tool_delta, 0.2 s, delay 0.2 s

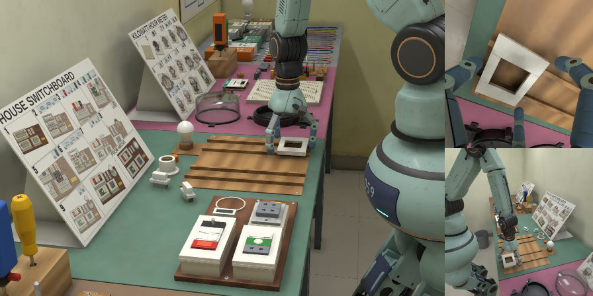R 148 587 1411, 0 100 1, -98 0 22, 112, tips 0 -64 146, 55 32 146, -55 32 146. Base. Camera 611, -1 39 92, 100 3 0

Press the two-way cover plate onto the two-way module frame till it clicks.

R500500500500500500473t500506500i485492500m515491500 B500500500
